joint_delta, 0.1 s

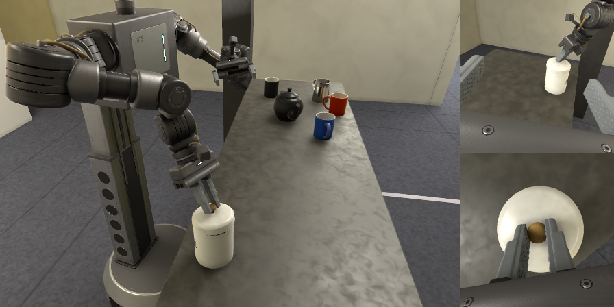R joints 111 59 -123 119 -65 -28 -13, 531 -431 159, 47 -18 -86, -34 -94 0, 19. L joints 43 30 -39 140 -42 -32 -109, 442 -5 334, 44 -90 -7, -89 -42 -17, 110. Torso joints 869. Camera 777 -965 651, -30 81 -51, 94 35 0

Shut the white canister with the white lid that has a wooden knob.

R500495504475498536484488
